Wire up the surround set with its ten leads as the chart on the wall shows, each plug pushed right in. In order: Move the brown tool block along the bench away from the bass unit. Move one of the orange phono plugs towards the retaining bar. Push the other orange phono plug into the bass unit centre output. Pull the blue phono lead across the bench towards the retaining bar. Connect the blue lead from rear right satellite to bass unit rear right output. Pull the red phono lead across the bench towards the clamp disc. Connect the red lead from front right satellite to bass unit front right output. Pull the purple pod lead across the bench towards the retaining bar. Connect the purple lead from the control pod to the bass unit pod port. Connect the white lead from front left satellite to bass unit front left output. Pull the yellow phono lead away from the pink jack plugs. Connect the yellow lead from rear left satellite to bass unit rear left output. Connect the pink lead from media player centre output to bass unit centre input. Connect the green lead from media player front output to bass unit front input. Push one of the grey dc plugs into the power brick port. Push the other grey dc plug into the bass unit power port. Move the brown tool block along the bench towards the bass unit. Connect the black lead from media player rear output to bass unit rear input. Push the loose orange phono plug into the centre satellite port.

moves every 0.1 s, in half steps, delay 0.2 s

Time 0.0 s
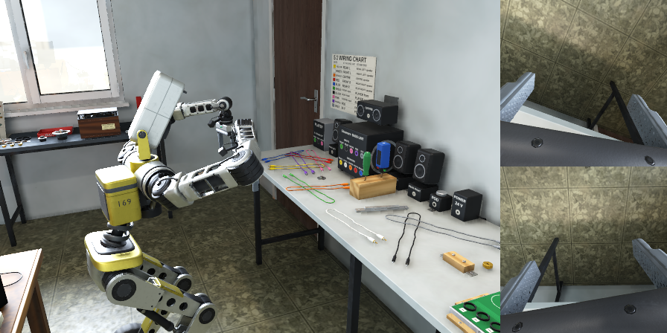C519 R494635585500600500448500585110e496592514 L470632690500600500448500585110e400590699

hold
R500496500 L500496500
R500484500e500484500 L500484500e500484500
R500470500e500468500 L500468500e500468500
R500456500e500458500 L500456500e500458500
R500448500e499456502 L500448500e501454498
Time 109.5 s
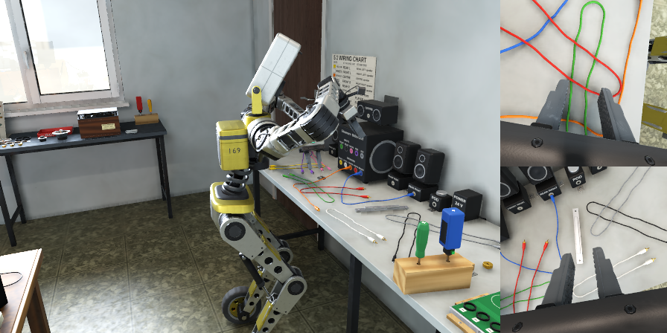C519 R599593591557582509516500401024e549563518 L571651669512588455403500475036e531583755

L500502500
hold
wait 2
R506526509 L517504497497484501497
R514550519 L533506494497468501500
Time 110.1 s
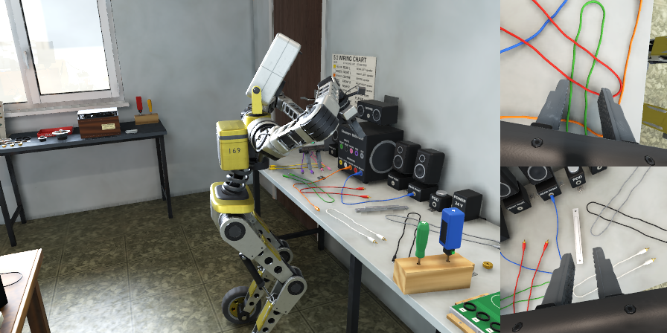C519 R599593591557582509516500401024e549563518 L571652669512588455403500475036e531584755

R518560523 L540506491498464499500
R517560521 L538504490497464498500
R516558523 L538506490497462498500e525496488
R516558523 L540506491497462498496e530498482
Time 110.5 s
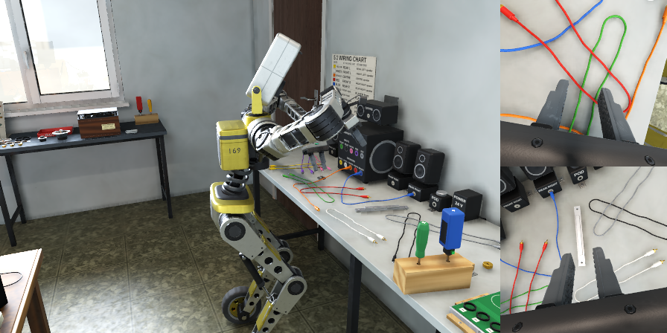C519 R602603595557582509515500401024e552563520 L577653668522588457411500455033e534584754

R516558523e528498522 L540504491497464498500e529504483
R516558523 L539504493497464498500e530508482
R516558523 L537506492498462496500
R515560520 L538506490498462496497
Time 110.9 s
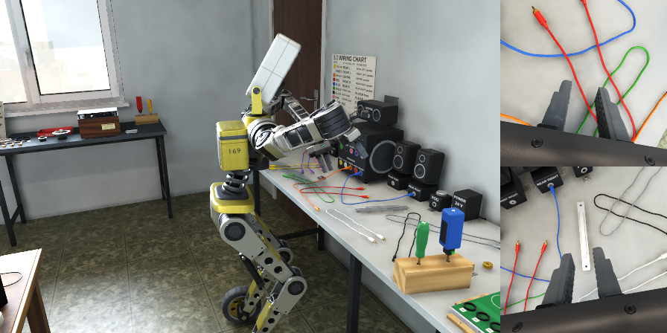C519 R605616600557582509515500401024e559564524 L586654666534586463427500432029e540584750

R517558521 L540506491498462496500
R517556521 L539506493498464496500
R516558523e536512532 L538506490498464496500
R514558522 L538506490498462496497
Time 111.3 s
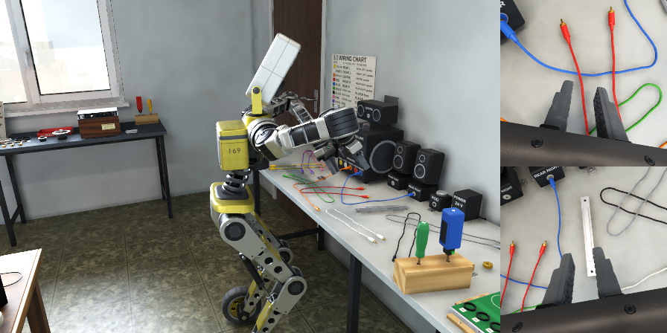C519 R609629605557582509516500401024e567566530 L595655664546585473449500414026e548587745

R515554520500500500500 L540504491498462496500e538508463
R514550519 L537506492499464497500e537506460
R512542518 L537506492499464497500e536508459
R510536514 L535506492499466497500
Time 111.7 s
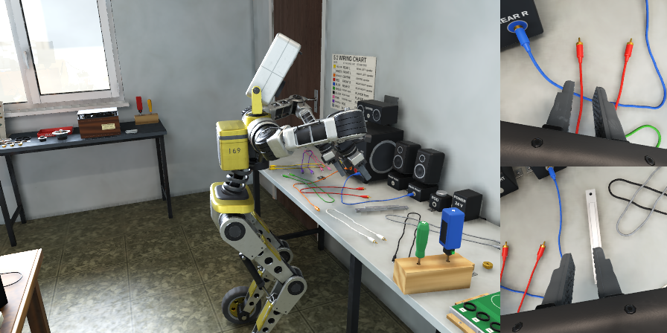C519 R612642609557582509515500401024e575570537 L603657662554583486474500403023e556590738

R505522506 L522502496499480497500
L507500497
L500500500500498500500
hold
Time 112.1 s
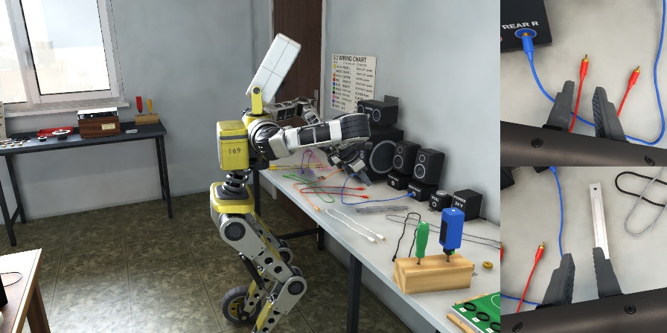C519 R614648612557582509515500401024e579573541 L609657661557582496494500400023e562591730

hold
L520520499
L541538497
L547546496
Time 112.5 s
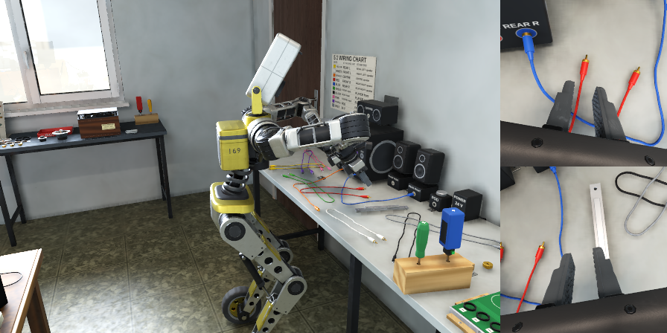C519 R614648612557582509515500401024e579573541 L610658661557582497494500400023e563592730

L540544499
L527542499
L517540500e506518487
L508530498
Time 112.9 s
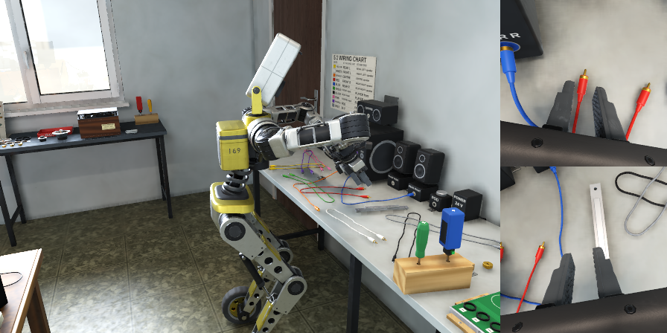C519 R614648612557582509515500401024e579573541 L619668660557582497494500400023e565597726

L503518499
L500512500
L500508500
L502504501500498500477
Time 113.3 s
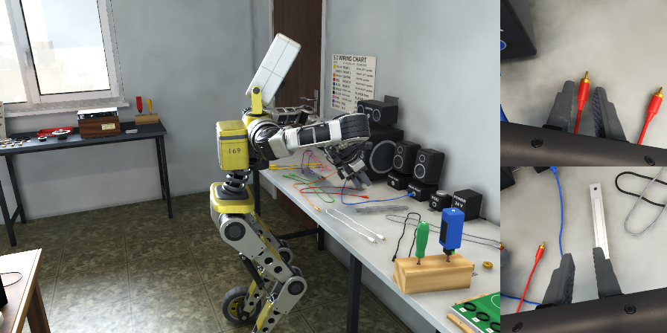C519 R614648612557582509515500401024e579573541 L620674660557582497494500400023e566601724

hold
L500504500500500500500
L500504500
R501502503500502500500 L499500502
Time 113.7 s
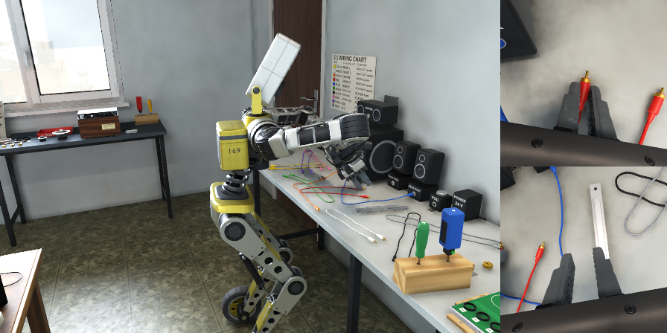C519 R614648612557582509515500401024e579573541 L621674660557582497495500400010e566601724

R500506517500510500500 L492474504500502500500
R496510534500516500500 L484446506500508500500
R493512541500520500500e532502566 L475438515500518500500
R491514540500520500500e529502571 L470448523500526500500
R493514541500520500500e525506566 L470460526499532502500
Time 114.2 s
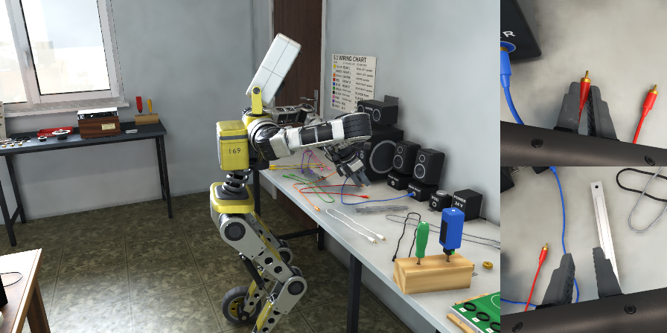C519 R614649615557582505509500400024e582574547 L619668661557582495492500400010e565598727

R493514541500520500500e521510568 L472470527499534502500
R494514540500520500500 L472476527500534500500
R493514539500520500500 L472476527500534500500e454472539
R491512540500520500500 L473476525502532501500
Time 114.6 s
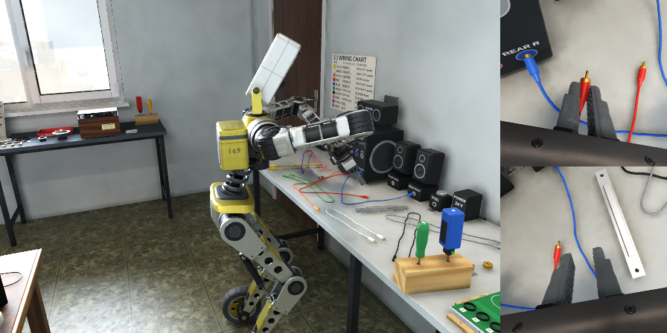C519 R612652624557582496493500400024e588575562 L612659666554582482470500405010e556591739

R493514539500520500500 L472476527502532501500
R495512538500518500500 L472476527500534500500
R494512537500518500500 L473476525500534500500
R493512534500516500500 L473476525500534500500
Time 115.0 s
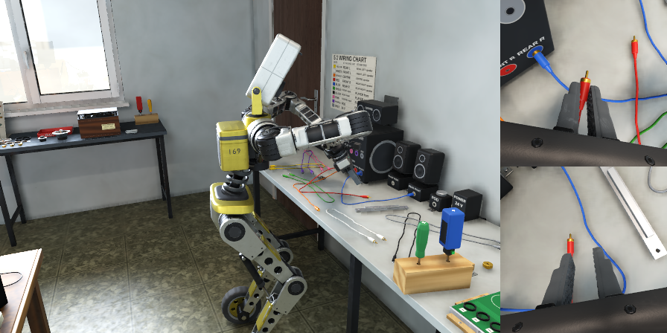C519 R610655633556582487478500402024e591579576 L606653672548582470447500415010e545585747

R494510530500514500500 L474476523500532500500
R497506518500510500500 L483486515500520500500e475492512
L494496505
R501500498
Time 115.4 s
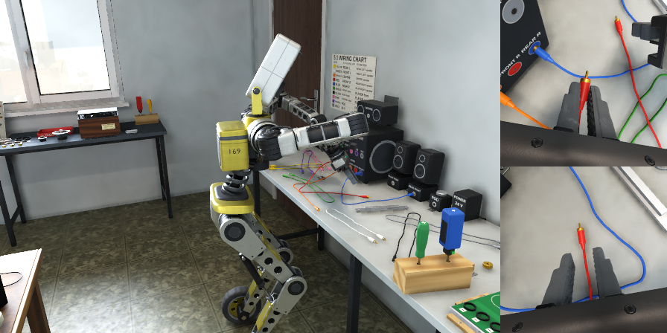C519 R609658641554582480466500406024e591583587 L600648677540582459428500431010e534583754

hold
hold
hold
R520518492
R540536484
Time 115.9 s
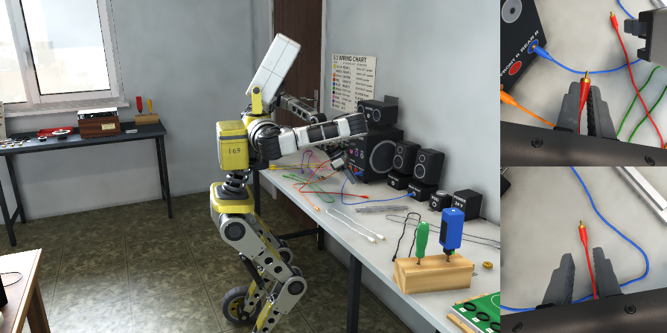C519 R609658641553582479464500407024e591583588 L599647678538582457426500433010e533582754

R546546483
R539544486
R527540489
R515538493
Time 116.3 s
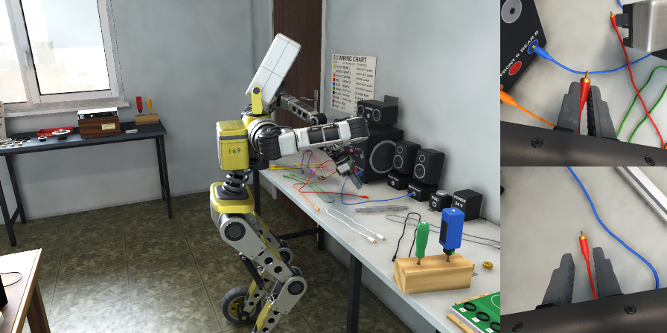C519 R616664639553582479464500407024e592587586 L599647678538582458426500433010e533582754

R507530497e500512507
R503520499
R499510502
R499506502
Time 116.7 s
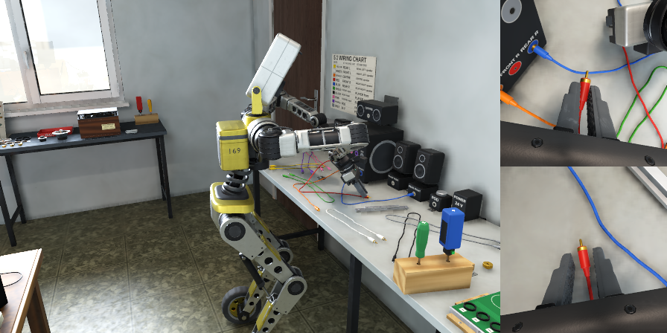C519 R620672637553582479464500407024e592592586 L599647678538582458426500433010e533582754

hold
hold
R500502500500498500477
hold
hold
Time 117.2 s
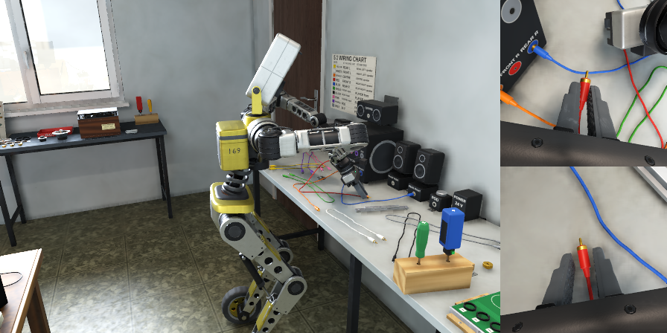C519 R620674637553582479464500407023e592592586 L599647678538582457426500433010e533582754

hold
R498498499 L502500501500498500500
R497478501 L503504507500486500500
R497454505500498500500 L503510514500472500500
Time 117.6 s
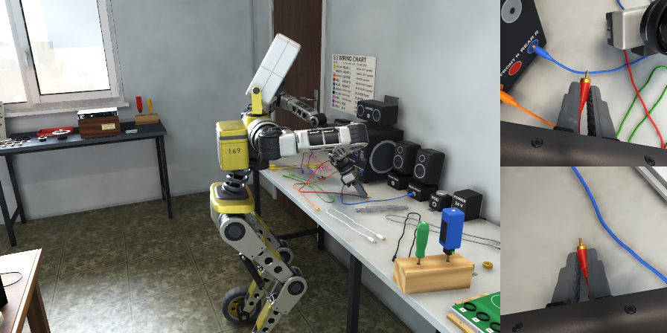C519 R620674637554582480465500406010e592592586 L599647678538582458426500433010e533582754

R497440508500492500500 L505514518500466500500
R503438509500488500500 L509514516500466500500
R513440514500484500500 L511514512500466500500
R521444519500480500500 L511514512500466500500
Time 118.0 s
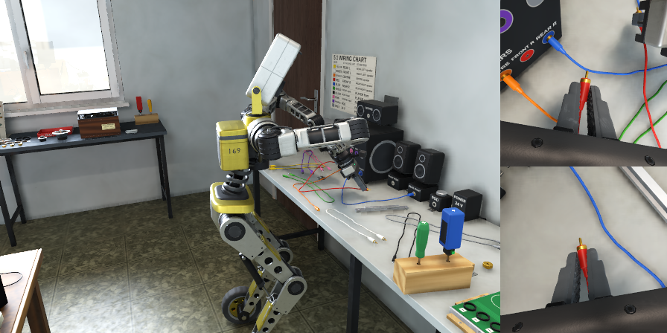C519 R619664638555582482469500405010e592587584 L600650681546582466441500419010e533583754

R529454525500476500500 L512514511500466500500
R536466530500476500500 L513516509500466500500e525506488
R543480537500474500500 L514516507500466500500e527504485
R546494542500474500500e499504512 L514516507500464500500e531508483
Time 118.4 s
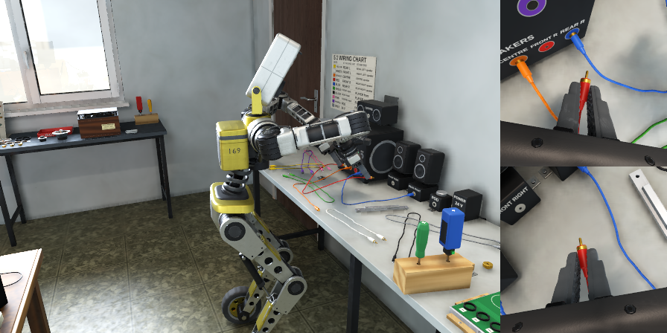C519 R624653643556582491484500401010e591581582 L603653683553582479463500407010e536586753

R548512540500474500500e501512516 L514516507500464500500e531510483
R544524535501474498500 L514516507500466500500
R541538528501474498500 L513518509500466500500
R541546526502474501500 L514516507500466500500
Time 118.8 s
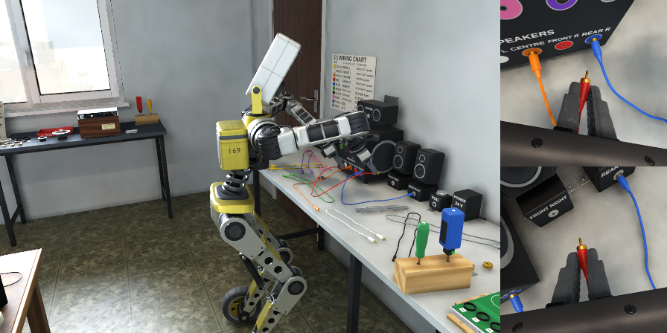C519 R634653652557582502504499400010e591581584 L606656685557582494489500401010e542587749

R536550522502474501500 L514516507500466500500
R532552517501476498500 L514516507500466500500
R530548513501480498500 L514516507500466500500e531508473
R524540512500482500500 L513516506500468500500e529508472
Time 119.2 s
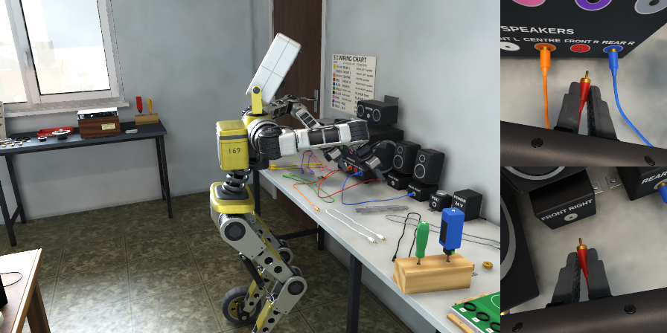C519 R643663657555582513523500403010e592589586 L609660687557582509515500401010e549590745

R513522506 L508508506500480500500e518506481
hold
hold
hold
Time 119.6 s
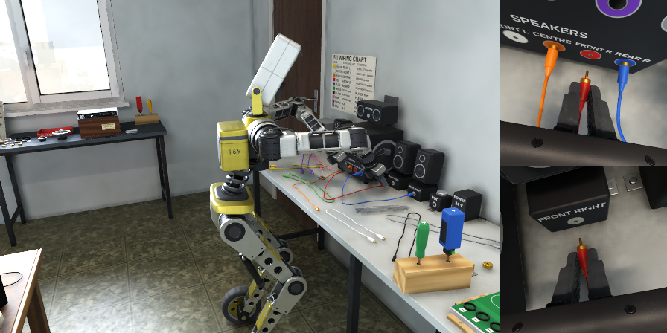C519 R647669659554582519533500406010e592596587 L612662688554582519533500406010e555592740

hold
R511498505 L510502502
R521498508 L520502506
R521500508 L520502506
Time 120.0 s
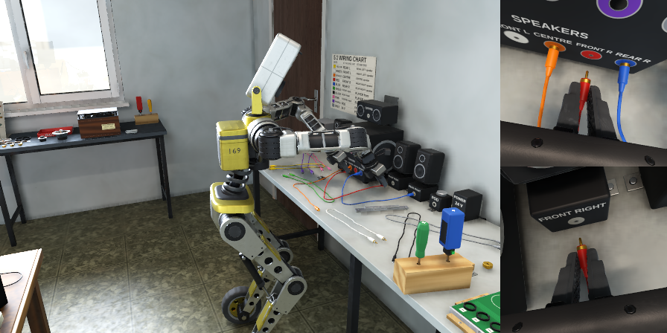C519 R647669659554582519533500406010e592595588 L612663688554582519533500406010e555592740

R515500506 L517500504
R511500505 L512500504
R510500502 L508500503
R508500503 L508500503
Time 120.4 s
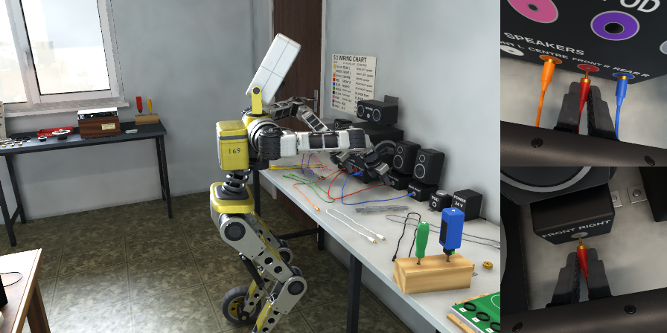C519 R651669660554582519533500406010e591597590 L616663689554582519533500406010e555593739

R506500502 L508500503
R506500502
hold
hold
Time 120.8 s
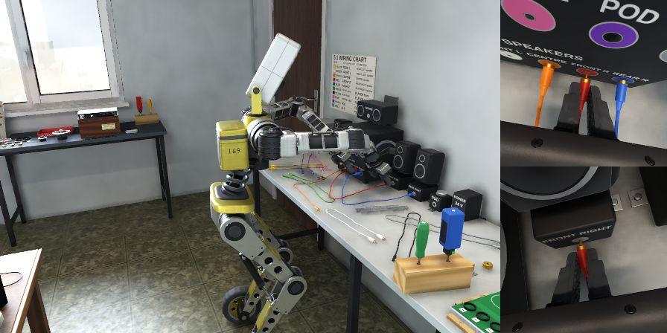C519 R653669661554582519533500406010e591598592 L617663690554582519533500406010e555593739

hold
R508500503 L509500504
R512500504 L514500505
R515500506 L518500505
R518500505 L520500506
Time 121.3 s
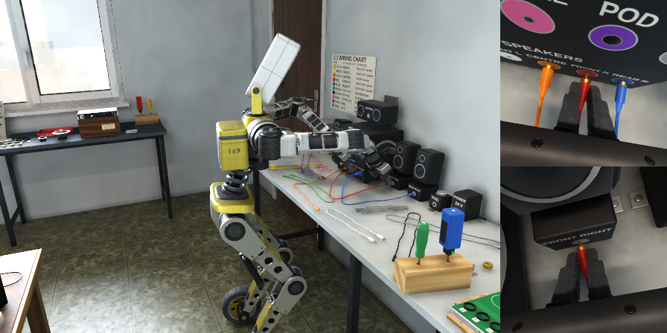C519 R653669661553582518533500405011e591598592 L617663690554582518533500406010e555593739

R520500506 L523500509
R520500506 L526500508
R518500505 L523498509
L518500505
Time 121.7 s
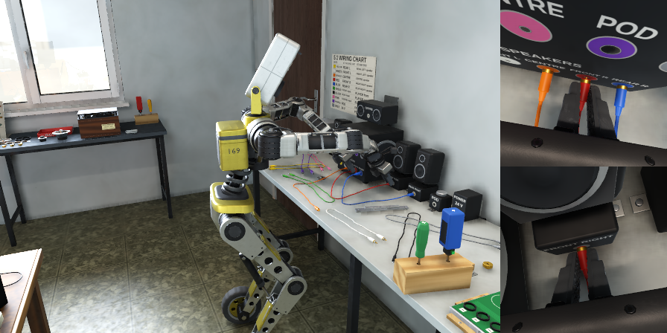C519 R655669662553583518533500405010e590599594 L619663690553583518533500406010e556593739

R508500503 L510500502
R500500500502500497516 L503500499501500496516
R498500499 L500500500
hold
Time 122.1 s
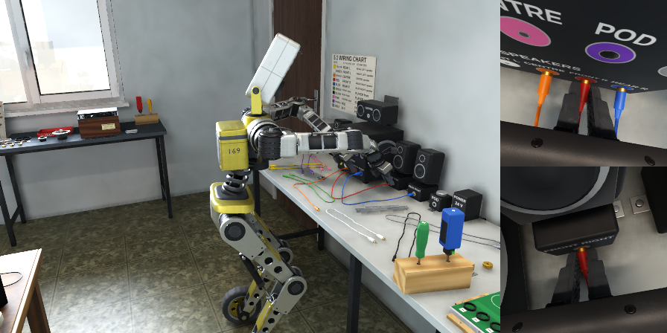C519 R655669662553583518533500406010e590599594 L619663690553583519533500406010e556593739

hold
R498496499 L497496498
R485476494 L483474493e497482501
R468452490e508452471 L469450488e491468506
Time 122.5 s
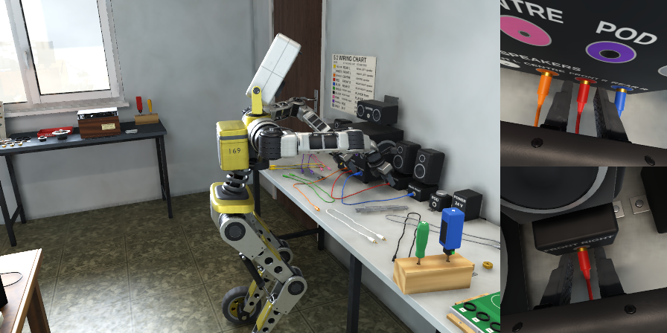C519 R655669662554582519533500406026e591599593 L619663691554582519533500406026e556593739

R461440485 L460442487
R463446487 L464446489
R479468492 L479468492
hold
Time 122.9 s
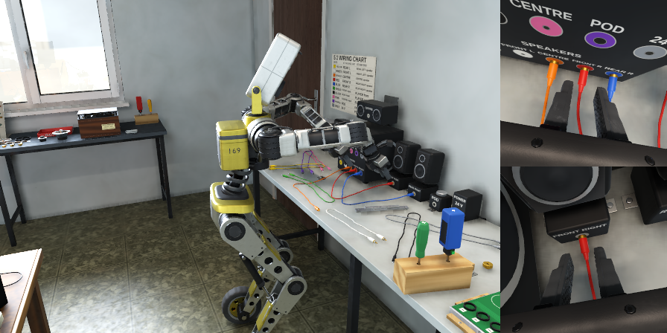C519 R648659659554582519533500406026e592591587 L612653688554582519533500406026e554588740

hold
R500502500
R497498498 L499492502
R485480480 L502456508502502501500
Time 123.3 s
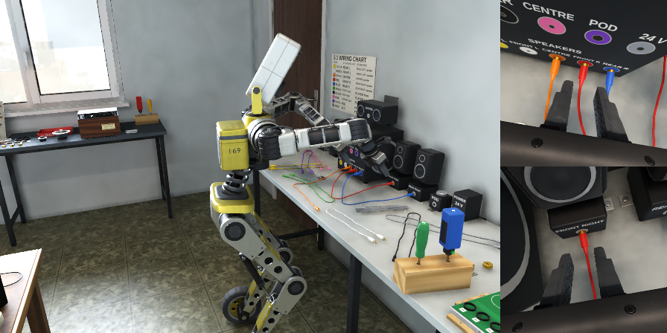C519 R646656659554582519533500405026e592587585 L611650687554582519533500406026e553586741

R472462459500502500500 L503416517501506503500
R467454450500504500500 L502396518499508502500e462448520
R467454450500504500500 L502396521499506502500
R468454451500504500500 L502396521499506502500
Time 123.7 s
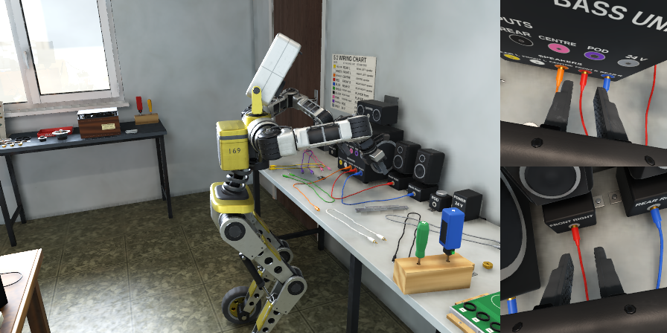C519 R642651653554582518532500405026e592583579 L611638690554583517530500405026e550582743

R468456451500504500500 L504396519499506504497
R465456452500504500500e483462451 L504396519501506503500
R465454452499504502500 L502398521499506502500
R465454452499504502500 L503398527499506502500
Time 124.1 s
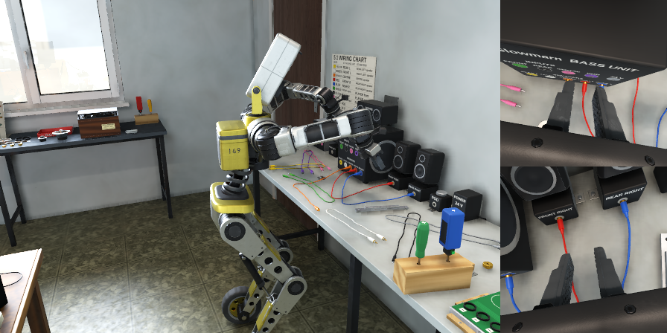C519 R635641642555582517529500404026e589576567 L611615694553584514526500403023e542573746

R468456451499504502500 L504400532501506503500
R468456451500504500500 L502410546501508503500
R467454450500504500500 L503422563501508503500e473484508
R465454452499504502500 L503440583501508503500e468494514
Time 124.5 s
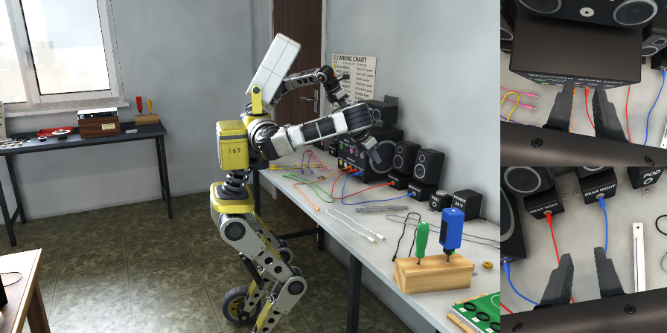C519 R627631631555582515526500404026e584569556 L612592701552585511521500402023e538566746

R467454453499504502500 L503458594501508503500
R467456453500504500500 L503478602499506502500
R468456451498504499497 L501492603499506502500
R467454450500504500500e458484456 L501498603501506503500
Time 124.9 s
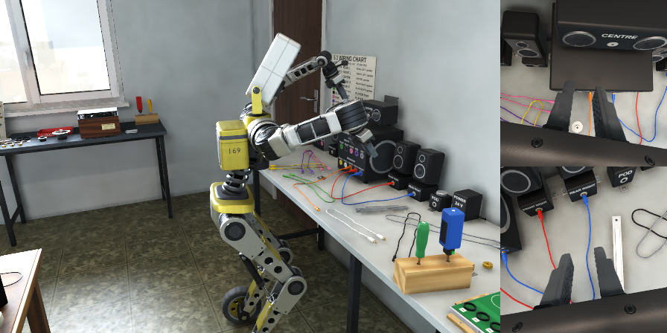C519 R620620621555582514523500403026e577564544 L613580719551586507514500401023e532566749

R468454451499504502500 L502500606501506503500
R467456450499504502500 L502502606502506501500
R467456453500504500500 L505504605502506501500
R467454453500504500500 L508508605501506503500
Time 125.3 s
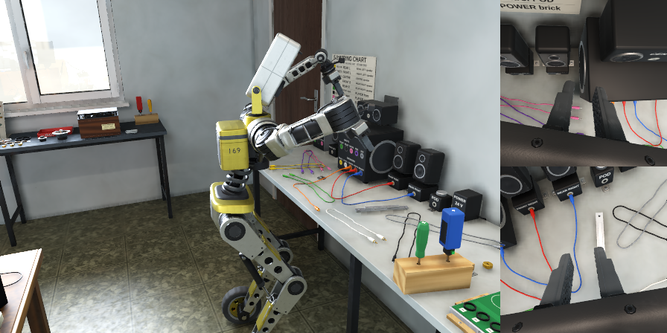C519 R612610610556582512521500402025e568561534 L613580742549587504510499400023e527570753

R468454451499504502500 L513516601501508503500
R469458454499504502500 L524532592502508501500
R471462458500504500500 L535544583502506501500
R476464461500504500500 L538548568502504501500
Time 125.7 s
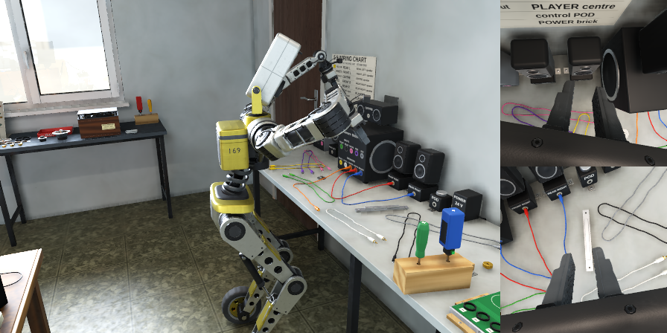C519 R605600599556582510518500402023e559563524 L615583765548588501504499400023e528572754

R480470466 L533544550502504501500
R486482481 L521526526
hold
hold
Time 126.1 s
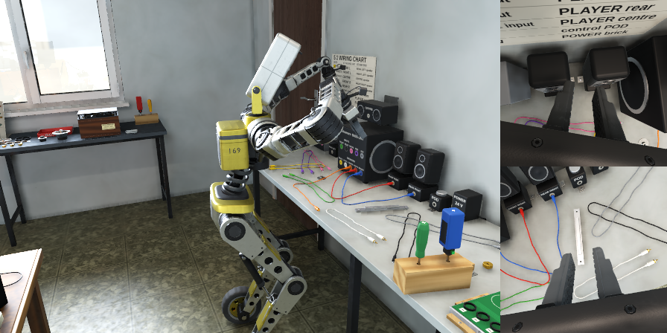C519 R600593591557582510516501401023e552565518 L622592778547588499501499400023e537573750

hold
R500500500500502500500
hold
R500500500
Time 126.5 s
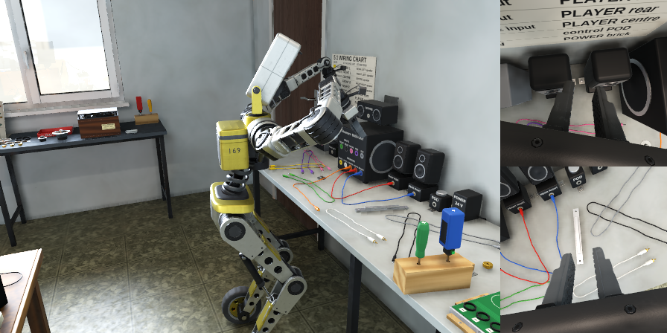C519 R599593591556582509516500401023e551565518 L623592779547588500501500400023e538573749

L501498498
hold
hold
hold
B500500505
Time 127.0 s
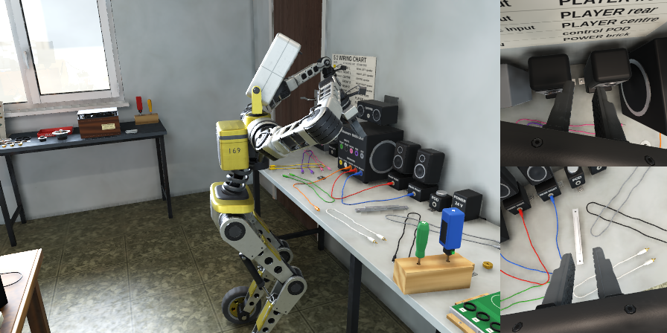C519 R599593591557582509515500401023e551565518 L623592778547588500501500400023e538573749

B500500517
B500500535
R501500503 L497500505 B500500550
B500500560
